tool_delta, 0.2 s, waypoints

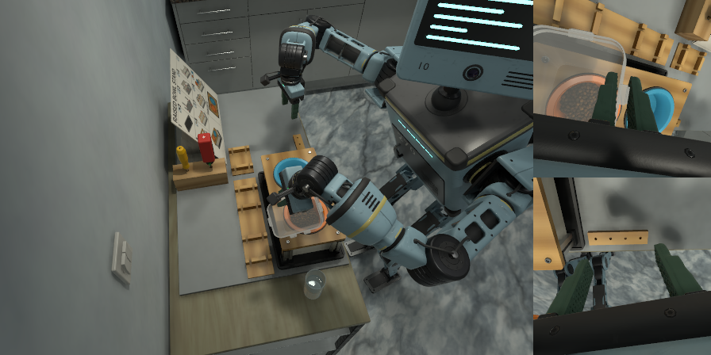R 66 804 883, 1 100 0, -38 0 93, 68. L 26 779 489, -36 89 27, -24 -37 90, 12. Base. Camera 1858, -1 81 59, 100 2 0

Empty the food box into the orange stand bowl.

R500500500 L567429544517523514488 B499499500
